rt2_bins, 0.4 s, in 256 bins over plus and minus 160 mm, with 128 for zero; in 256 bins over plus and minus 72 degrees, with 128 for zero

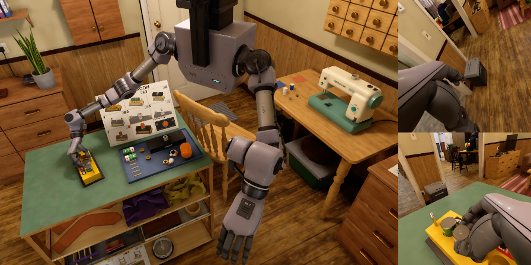R 495 -488 67, -1 65 -76, 100 2 0, 26, tips 15 25 125, 22 66 126, 5 67 125, -12 43 55, -28 40 51. L 592 424 394, 0 0 -100, -100 0 0, 96, tips 15 12 123, 26 -105 124, 5 -106 125, -16 -106 122, -40 -102 103. Base. Camera 917 576 1050, -61 -46 -65, -56 82 -5

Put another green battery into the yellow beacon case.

0 128 128 134 128 128 128 157 126 113 130 129 140 129 128 137 129 128 128 129 128 128 129 128 128 128 128 128 128 0 128 128 128 128 128 128 128 128 128 128 128 128 128 128 128 128 128 128
